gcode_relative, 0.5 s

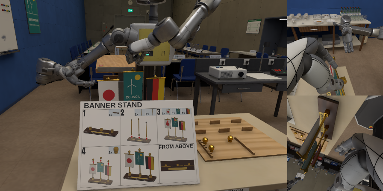R 407 -427 293, 23 91 33, -10 36 -93, 104, tips 9 -10 133, 25 112 135, 7 113 135, -11 113 131. L 514 -187 371, -57 -9 -81, -12 99 -2, 16, tips 15 -28 134, 16 -74 136, 7 -47 80, -11 -43 71. Base. Camera 1481 -293 509, -94 15 -31, 15 99 2

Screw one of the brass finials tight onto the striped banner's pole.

T2 G91 G1 X1.3 Y0.5 Z3.1 A0.0 B0.0 C0.0 S34.2
T2 M100 (thumb) -2.9 15.7 2.0
T2 M100 (index) 0.9 -16.9 2.0
T2 M100 (middle) -1.4 -6.8 23.7
T2 M100 (ring) -0.5 -0.5 16.8
